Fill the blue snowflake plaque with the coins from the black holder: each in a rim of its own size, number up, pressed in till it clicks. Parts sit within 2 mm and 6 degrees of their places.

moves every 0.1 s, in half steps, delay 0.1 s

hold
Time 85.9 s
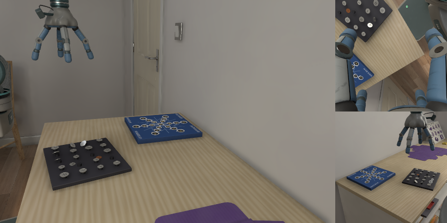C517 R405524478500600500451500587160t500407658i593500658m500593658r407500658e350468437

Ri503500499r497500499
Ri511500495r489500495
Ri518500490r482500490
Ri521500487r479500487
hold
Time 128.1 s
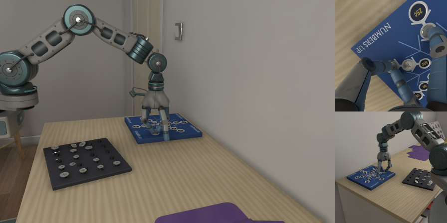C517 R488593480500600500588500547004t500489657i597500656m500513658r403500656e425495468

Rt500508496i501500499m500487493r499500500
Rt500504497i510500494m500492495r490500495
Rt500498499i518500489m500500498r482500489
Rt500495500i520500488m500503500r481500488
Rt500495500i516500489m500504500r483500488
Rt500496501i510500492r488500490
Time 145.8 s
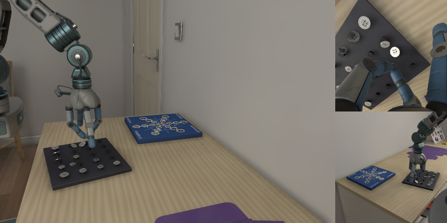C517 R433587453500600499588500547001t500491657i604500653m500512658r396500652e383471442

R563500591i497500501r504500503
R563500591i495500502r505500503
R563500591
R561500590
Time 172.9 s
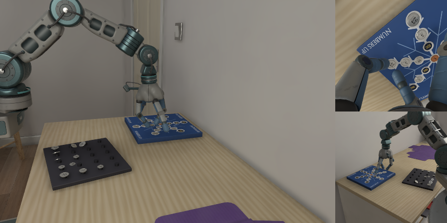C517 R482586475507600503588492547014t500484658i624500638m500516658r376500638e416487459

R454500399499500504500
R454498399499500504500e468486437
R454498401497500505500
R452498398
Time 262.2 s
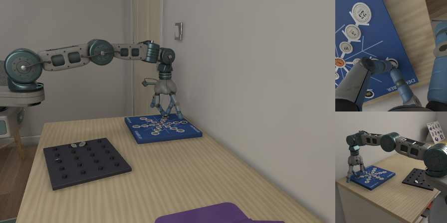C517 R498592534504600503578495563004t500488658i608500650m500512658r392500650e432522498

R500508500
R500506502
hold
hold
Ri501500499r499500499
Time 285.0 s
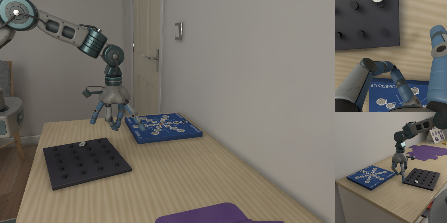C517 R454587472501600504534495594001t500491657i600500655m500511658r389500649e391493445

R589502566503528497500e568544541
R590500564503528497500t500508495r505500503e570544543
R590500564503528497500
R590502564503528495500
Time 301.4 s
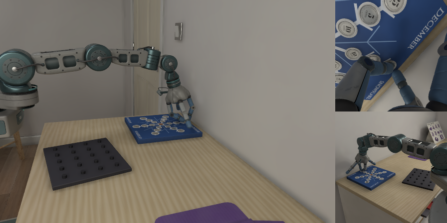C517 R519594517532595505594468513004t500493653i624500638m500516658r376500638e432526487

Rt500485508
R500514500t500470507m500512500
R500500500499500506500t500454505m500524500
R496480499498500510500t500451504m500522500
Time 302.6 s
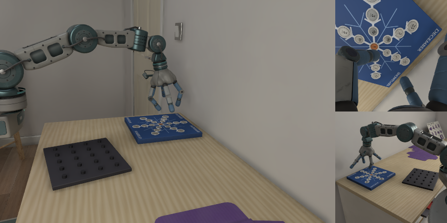C517 R495575510522598503597478513061t500460657i624500638m500539658r376500638e416505474

R395472473498500510500
R395472473498500510500e428458458
R395472473500500510500
R396472471500500510500
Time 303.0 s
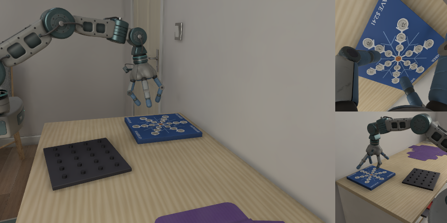C517 R476570505517598502597482514060t500460657i624500638m500539658r376500638e404497467

R398474472500500510500
R397472474498500510500
R395472473498500510500
R395472473500500510500e428466465
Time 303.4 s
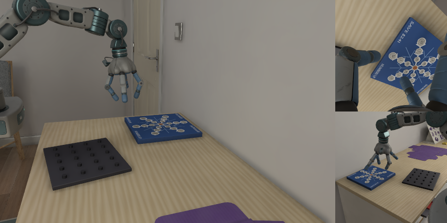C517 R454564500512599501598488514060t500460657i624500638m500539658r376500638e388487458

R396472471500500510500e426470464
R398472472498500510500
R397472474498498510500
R405476476498498510500
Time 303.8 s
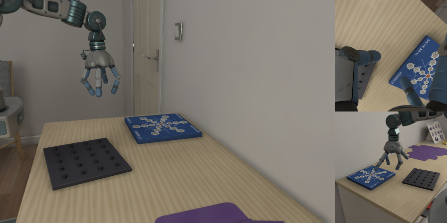C517 R432558494507600501599493513060t500460657i624500638m500539658r376500638e371479450

R419478477500500510500e455466465
R438484483e472472471
R460490488499500506500
R477494494
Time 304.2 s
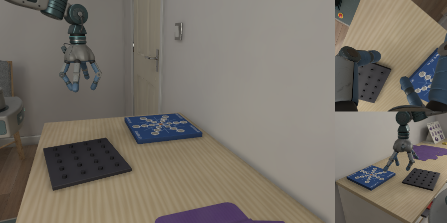C517 R414554489502600500599498514060t500460657i624500638m500539658r376500638e359472442

hold
R498500500
R500500500500500502500
hold
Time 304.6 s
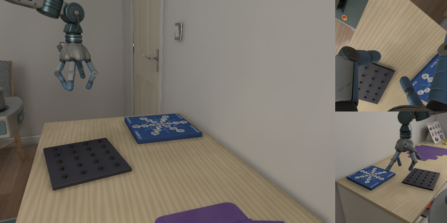C517 R412553488501600500599499514060t500460657i624500638m500539658r376500638e359471442

hold
hold
hold
hold
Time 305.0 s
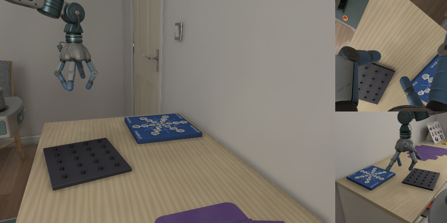C517 R412553488500600500599500514060t500460657i624500638m500539658r376500638e359471442

hold
hold
hold
hold
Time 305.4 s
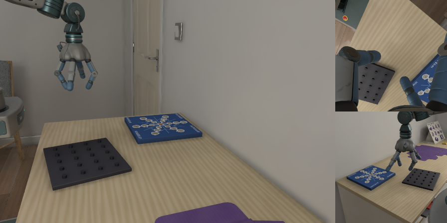C517 R412553488500600500599500514060t500460657i624500638m500539658r376500638e359471442

hold
hold
hold
hold
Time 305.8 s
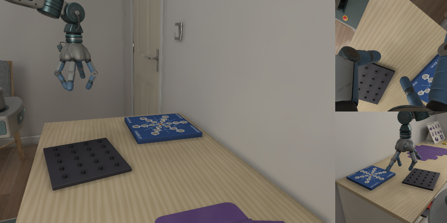C517 R412553488500600500599500514060t500460657i624500638m500539658r376500638e359471442

done
